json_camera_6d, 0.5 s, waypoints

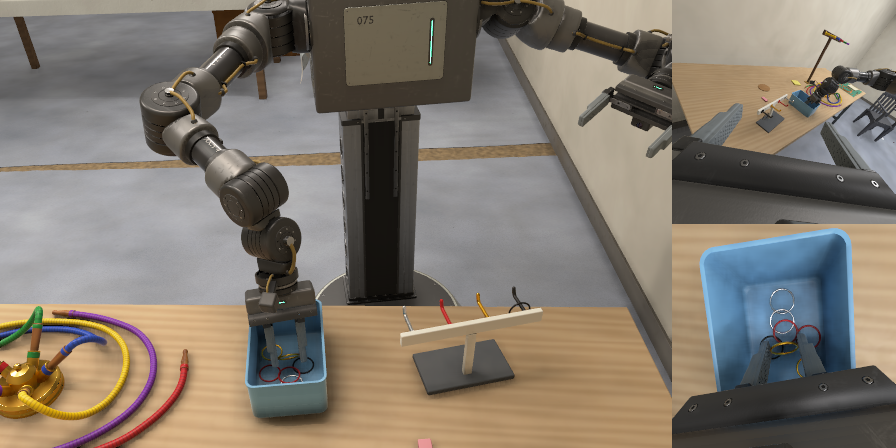R -79 222 991, 11 96 26, -98 15 -13, 37. L 461 -149 964, -74 58 -34, -66 -50 56, 110. Camera 786, -5 -81 -58
{"right": {"position": [-0.079, 0.222, 0.991], "rotation": [0.165, 0.236, -0.958, -0.980, 0.150, -0.131], "gripper": 0.037}, "left": {"position": [0.461, -0.149, 0.964], "rotation": [-0.154, -0.636, -0.756, -0.659, -0.504, 0.558], "gripper": 0.110}}

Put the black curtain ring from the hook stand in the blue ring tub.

{"right": {"position": [-0.079, 0.225, 0.993], "rotation": [0.164, 0.235, -0.958, -0.979, 0.155, -0.130], "gripper": 0.054}, "left": {"position": [0.460, -0.150, 0.964], "rotation": [-0.155, -0.636, -0.756, -0.659, -0.504, 0.559], "gripper": 0.110}}
